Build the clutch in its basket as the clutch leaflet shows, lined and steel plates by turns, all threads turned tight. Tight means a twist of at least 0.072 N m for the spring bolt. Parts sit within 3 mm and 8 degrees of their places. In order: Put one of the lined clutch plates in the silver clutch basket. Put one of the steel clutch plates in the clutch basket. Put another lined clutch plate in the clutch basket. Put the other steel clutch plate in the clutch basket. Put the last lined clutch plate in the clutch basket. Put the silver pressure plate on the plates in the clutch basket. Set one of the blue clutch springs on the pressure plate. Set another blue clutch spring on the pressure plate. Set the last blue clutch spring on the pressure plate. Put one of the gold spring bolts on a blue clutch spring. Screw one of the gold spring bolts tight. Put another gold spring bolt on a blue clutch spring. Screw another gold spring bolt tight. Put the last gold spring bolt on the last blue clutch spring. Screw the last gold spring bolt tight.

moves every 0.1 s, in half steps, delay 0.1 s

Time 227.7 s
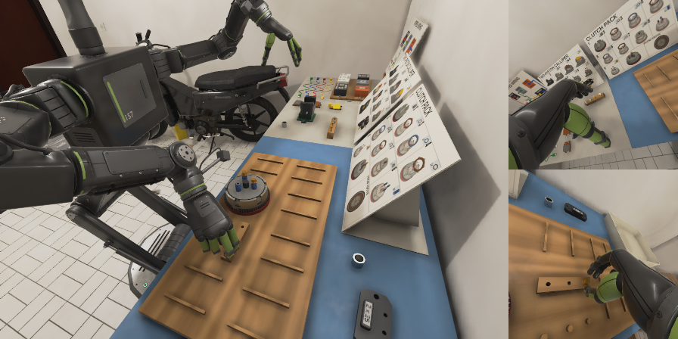C537 R477613330506599492560489421023t515528625i523566625m506565625r490540566l479539560e416533299 L521547465500600500403500523096t515512623i521394624m504394625r487393622l472396602e465539528

R497512499
R500508500
hold
hold
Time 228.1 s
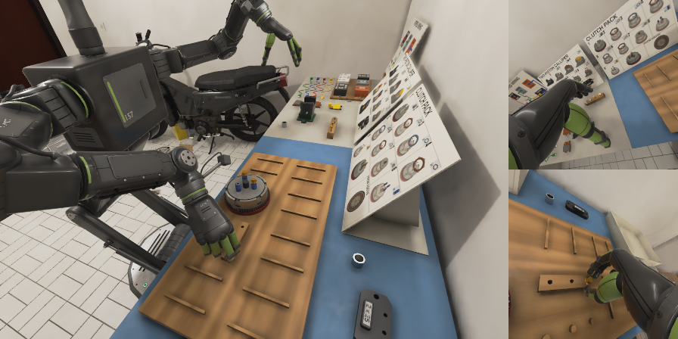C537 R477616330506599492560489421023t515528625i523566625m506565625r490540566l479539560e417535299 L521547465500600500403500523096t515512623i521394624m504394625r487393622l472396602e465539528

R497498499
hold
Rt500506500i500495500m500495500
hold
Rt500506500i500495500m500495500
Rt500500499i500495500m500495500
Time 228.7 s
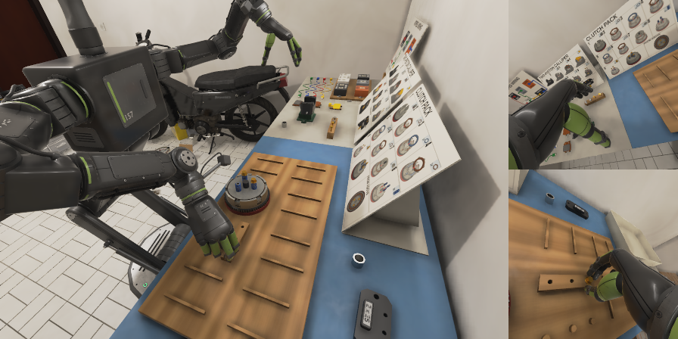C537 R476616330506599492560489421015t515531625i523562625m506561625r490540566l479539560e417535299 L521547465500600500403500523096t515512623i521394624m504394625r487393622l472396602e465539528

Ri500495500m500495500
Ri500499500m500495500
Ri500501500m500495500
Rm500495500
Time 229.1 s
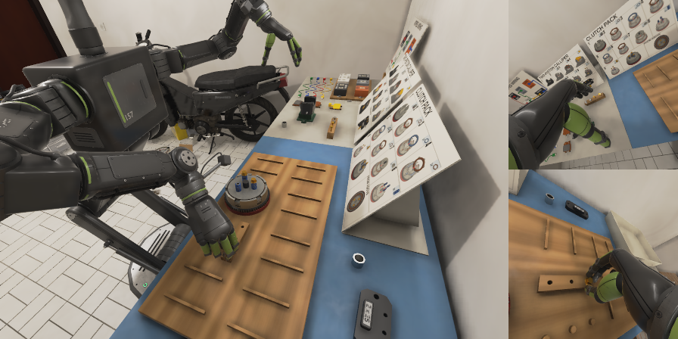C537 R477616329507599492560489421011t515531624i524559626m506555626r490540566l479539560e417535299 L521547465500600500403500523096t515512623i521394624m504394625r487393622l472396602e465539528

Rt501505499i499495499m500498498r500500499
R497500502t501512497i499492498m500496497r500500497l500500497
Rt502516495i498490496m499493495l501500497
Rr500500497
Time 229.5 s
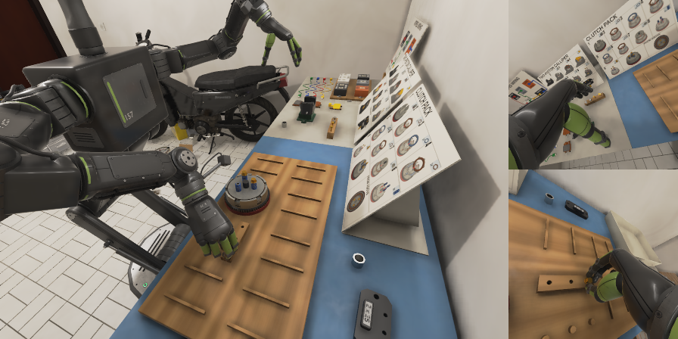C537 R476616329506599491560489421006t515534623i524558626m506554625r490540564l479539558e417535299 L521547465500600500403500524096t515512623i521394624m504394625r487393622l472396602e465539528

Rt502514495i498491497m500492496r500500497l501501498
R498492501l501500498
R499484503500498500500i499490497m500493497r500500497l500500498
R501466512500492500500t501513496i498489496r500500497l500500498
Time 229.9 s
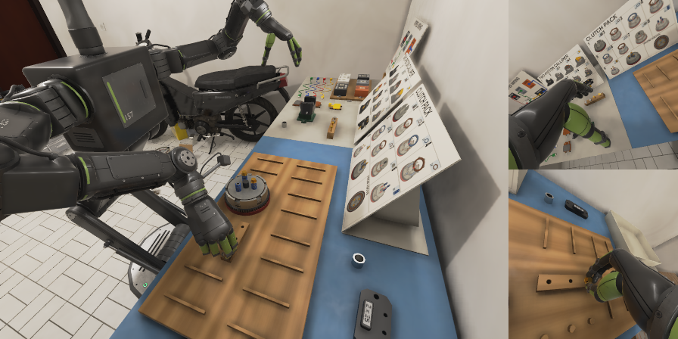C537 R476615329506599492560490421004t515536623i524558626m506552624r490540561l479540555e416535299 L521547465500600500403500524096t515512623i521394624m504394625r487393622l472396602e465539528

R501454523500484500500i498488496l500500498
R502454542500470500500i497487496m500498499r500501498l500501498
R503458558500456500500t503511497r500501498l500501498
R505460564499450498500
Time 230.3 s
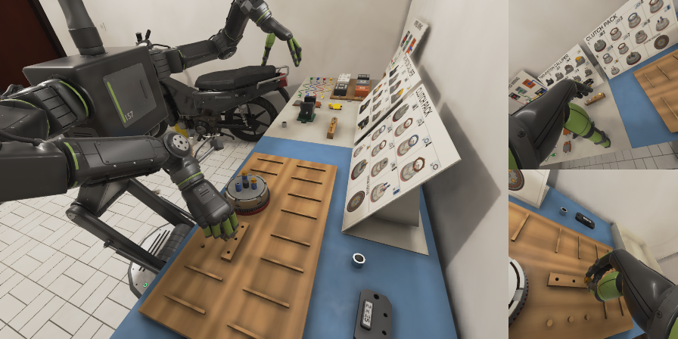C537 R477607336507599493573490432000t514538623i524557626m506547622r490540558l479540553e415531298 L521547465500600500403500523096t515512623i521394624m504394625r487393622l472396602e465539528

R506460566500448500500
R504460567500448500500t503513496i498487495m500497499r500501499l500501499
R504462567500448500500
R504464567500448500500e499476506
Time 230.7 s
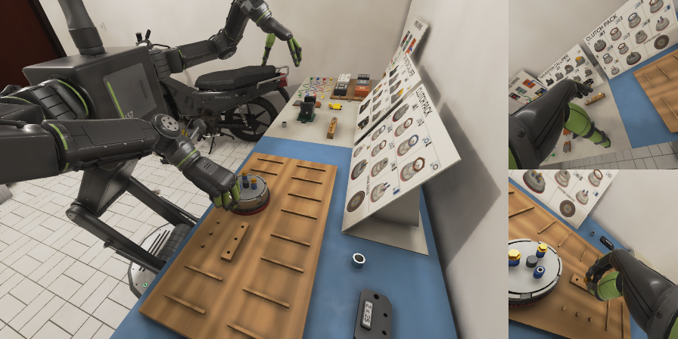C537 R478599351510599496593490465000t514537623i525557626m506547622r490541557l478541551e413527299 L521547465500600500403500523096t515512623i521394624m504394625r487393622l472396602e465539528

R504466567502448499500t504514495i496486495m499497499r499502499e500476507
R504478567502448499500e506482508
R505490564502450499500
R505502554500458500500
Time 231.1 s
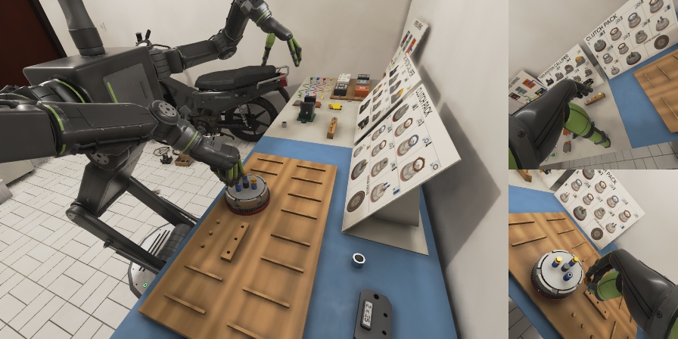C537 R480593366511599500599489503000t514537623i524557626m505546622r490543556l478542551e414522300 L521547465500600500403500523096t515512623i521394624m504394625r487393622l472396602e465539528

R503510544500466500500
R501518526500480500500
R498520508502492499500
R498512501
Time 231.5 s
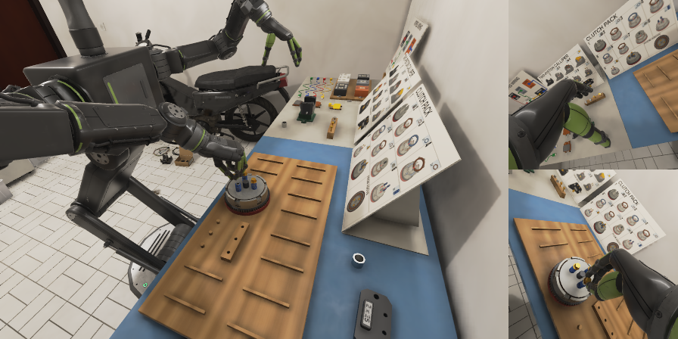C537 R481596374510599502596490524000t514537623i524557626m505546622r490543556l478542551e418522302 L521547465500600500403500523096t515512623i521394624m504394625r487393622l472396602e465539528

hold
R497498499500500500500
hold
R499498498
R504498492
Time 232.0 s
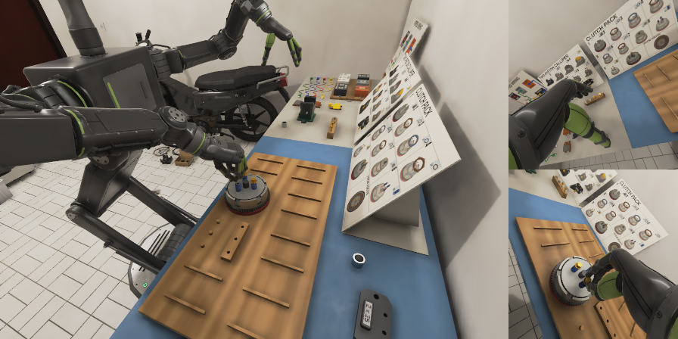C537 R480597374510599502596490525000t514537623i524557626m505546622r490543556l478542551e419524302 L521547465500600500403500524096t515512623i521394624m504394625r487393622l472396602e465539528

R508500487t505514495i497485494
R505502489
R501502497
R497502499
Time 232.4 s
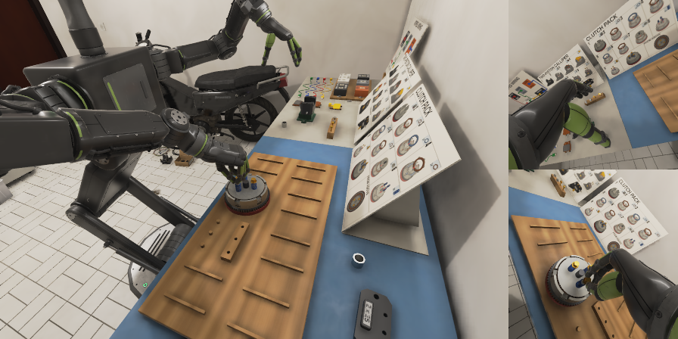C537 R482598372510599502596490524000t515537623i525556626m505546622r490543556l478542551e418524302 L521547465500600500403500523096t515512623i521394624m504394625r487393622l472396602e465539528

R498504501
R497506499
R497506499
R497506499
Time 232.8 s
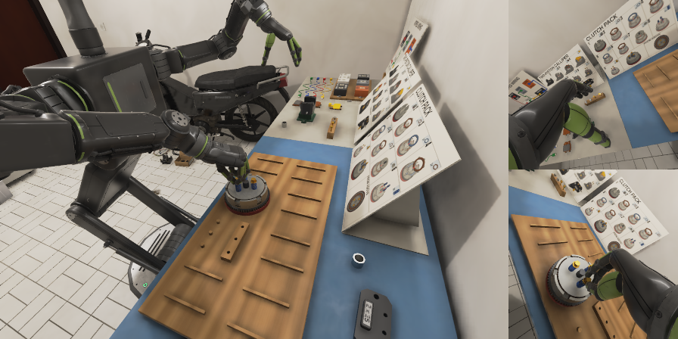C537 R482599372511599502596489525000t515537623i525556626m505546622r490543556l478542551e418525302 L521547465500600500403500523096t515512623i521394624m504394625r487393622l472396602e465539528

Rt506514496i495485494
hold
hold
R496504498
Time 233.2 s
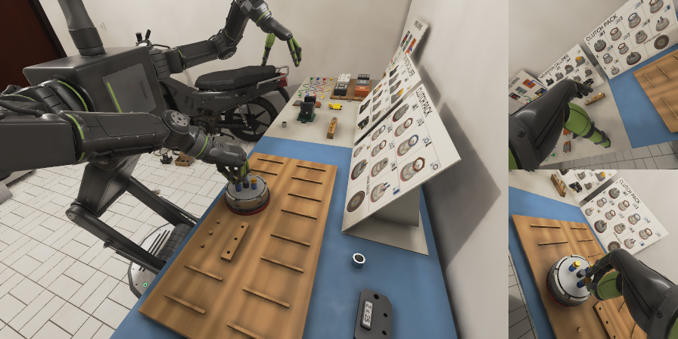C537 R482599372511599503596489525000t515537624i524557626m505546622r490543556l478542551e418525302 L521547465500600500403500523096t515512623i521394624m504394625r487393622l472396602e465539528

R495504496
R494504499
hold
R497504502
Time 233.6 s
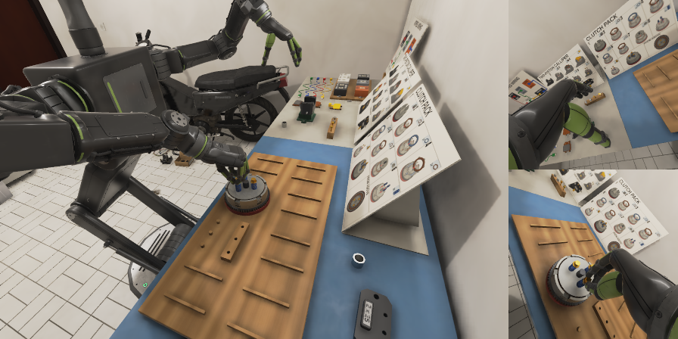C537 R482598372511599502596489525000t516537624i523557626m505545622r490543556l478542551e418525302 L521547465500600500403500523096t515512623i521394624m504394625r487393622l472396602e465539528

hold
R500504500
hold
R499504498
